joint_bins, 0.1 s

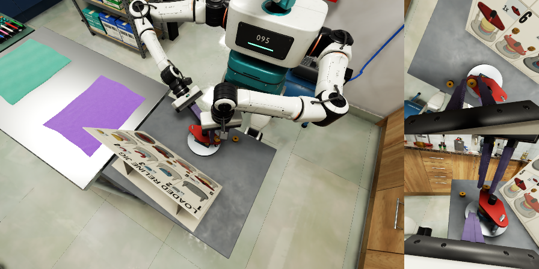R joints 89 65 -111 121 -63 19 -45, 432 -80 31, 26 80 -54, 95 -31 0, 0. L joints 93 7 -81 74 -90 99 102, 494 -4 85, 0 -1 -100, 58 -82 0, 34. Torso joints 332. Base. Camera 796 86 736, -40 -21 -89, -46 89 0

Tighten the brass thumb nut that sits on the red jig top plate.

128 128 128 128 128 128 128 0 128 128 128 128 128 128 128 68 128 128 128 128
